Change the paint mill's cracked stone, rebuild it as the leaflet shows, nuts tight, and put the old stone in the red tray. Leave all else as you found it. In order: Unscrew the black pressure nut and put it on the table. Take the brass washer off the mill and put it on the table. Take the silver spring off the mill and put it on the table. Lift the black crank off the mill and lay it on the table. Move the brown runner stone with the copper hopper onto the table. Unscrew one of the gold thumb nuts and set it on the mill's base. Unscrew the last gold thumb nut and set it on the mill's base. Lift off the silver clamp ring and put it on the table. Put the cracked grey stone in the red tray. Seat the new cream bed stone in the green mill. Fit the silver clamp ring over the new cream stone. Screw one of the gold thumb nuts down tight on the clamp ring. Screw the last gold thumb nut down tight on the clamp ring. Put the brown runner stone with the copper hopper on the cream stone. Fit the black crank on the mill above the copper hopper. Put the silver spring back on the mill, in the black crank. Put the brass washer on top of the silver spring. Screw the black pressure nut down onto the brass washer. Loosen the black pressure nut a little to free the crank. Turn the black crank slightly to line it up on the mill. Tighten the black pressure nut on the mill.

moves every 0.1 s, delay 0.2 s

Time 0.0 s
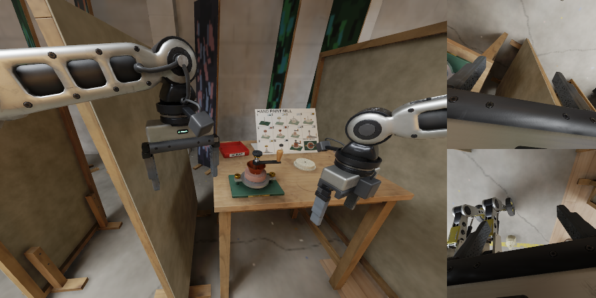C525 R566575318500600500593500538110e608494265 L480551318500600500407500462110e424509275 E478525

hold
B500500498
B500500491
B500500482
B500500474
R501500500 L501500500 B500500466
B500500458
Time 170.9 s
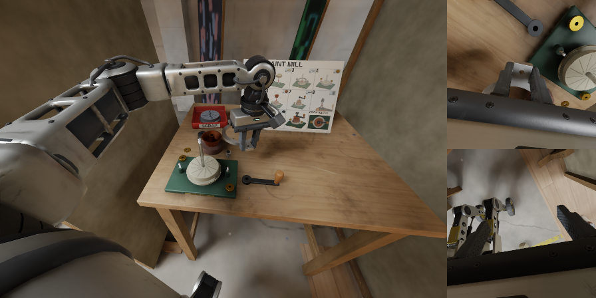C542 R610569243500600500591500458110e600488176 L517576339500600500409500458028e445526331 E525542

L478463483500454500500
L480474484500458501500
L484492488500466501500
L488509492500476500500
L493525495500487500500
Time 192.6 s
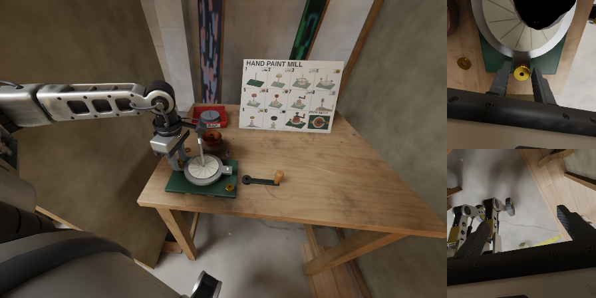C542 R610569243500600500591500458110e599488176 L465592333500600500492500400035e397533309 E525542

L500500500500441500500
L500500500500440500500
L500500500500440500500
L500500500501440500500e501497499
L500500500500440500500
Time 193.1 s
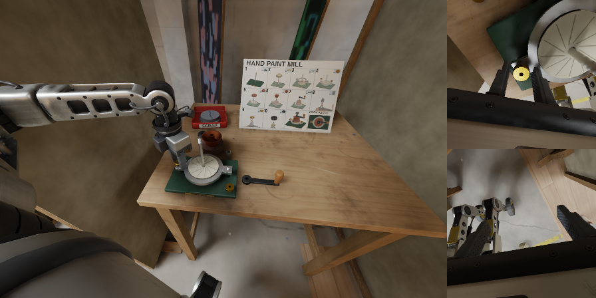C542 R610569243500600500591500458110e599488176 L465592333500600499587500450035e397533309 E525542

L500499500500441500500
L500500500500441500500
L500500500500440500500
L500500500500440500500
L500500500500441500500e501499500
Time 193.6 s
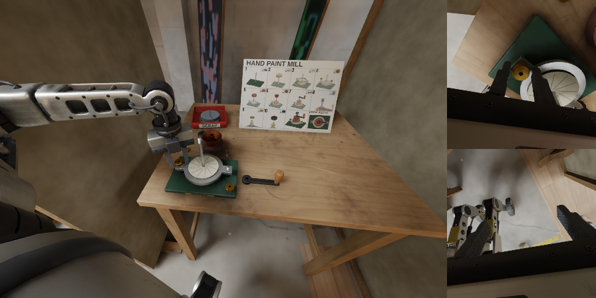C542 R610569243500600500591500458110e599488176 L465592333500600500583499556035e397532309 E525542

L500500500500451500500
L500500500500469500500
L500501500499485500476
L500500500500494500500
L500500500500499500500
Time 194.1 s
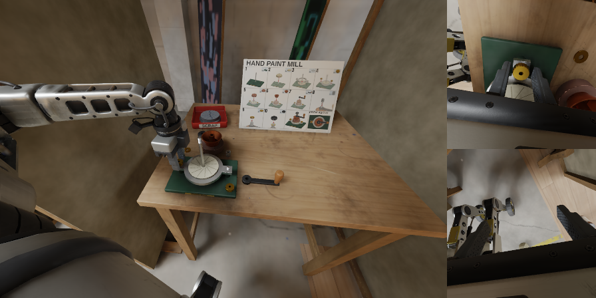C542 R610569243500600500591500458110e599488176 L464592333500600500513500599035e397532309 E525542

hold
L500500501500514500500
L500500501500537500500
L500500501500554500500e500496499
L500500501500559500500
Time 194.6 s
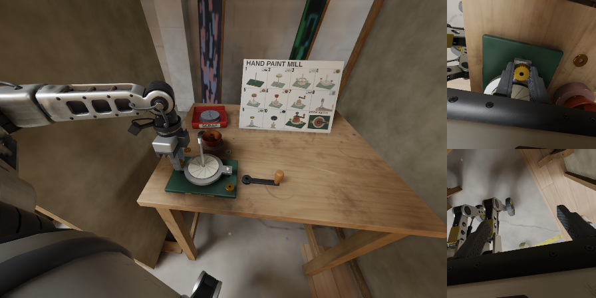C542 R610569243500600500591500458110e599488176 L465592333500600500526500597023e397533309 E525542

L500500501500560500500
L500500501500560500500
L500500501500560500500
L500500501500560500500
L501500501500560500500
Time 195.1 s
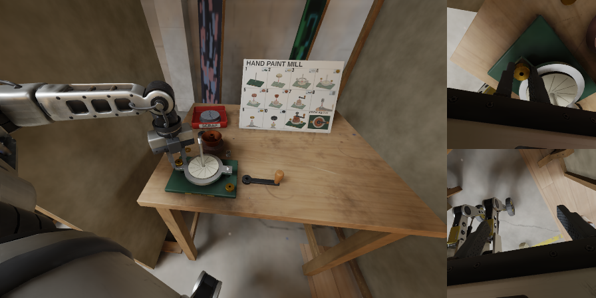C542 R610569243500600500591500458110e599488176 L464592333500600500598500520023e397532309 E525542

L501500501500560500500e500498500
L501500501500560500500
L501500501500560500500
L501500501500560500500
L501500501500560500500
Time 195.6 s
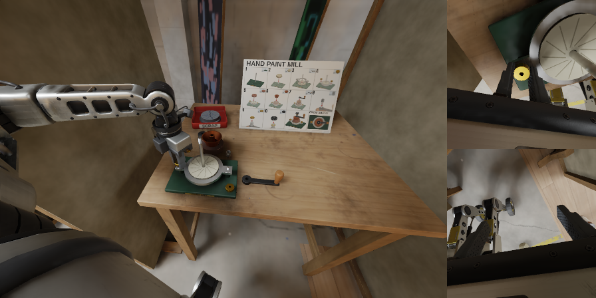C542 R610569243500600500591500458110e600488177 L464592333500600500561500421023e397532309 E525542

L501500501500560500500e501498500
L501500501500560500500
L501500500500560500500
L501500500500560500500
L501500500500561500500
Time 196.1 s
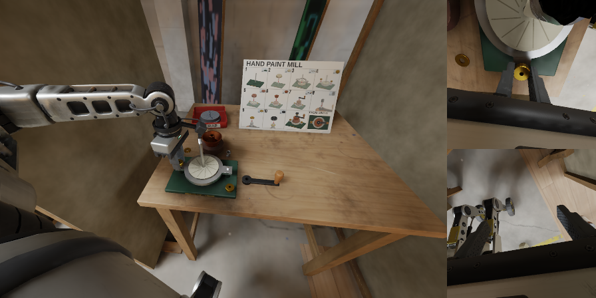C542 R610570243500600500591500458110e600488177 L464593333500600500455500411023e397533309 E525542

Re499500500 L501500500500561500500e501497501
L501500500500560500500
L501500500500559500500
L501500500500560500500
L501500500500560500500
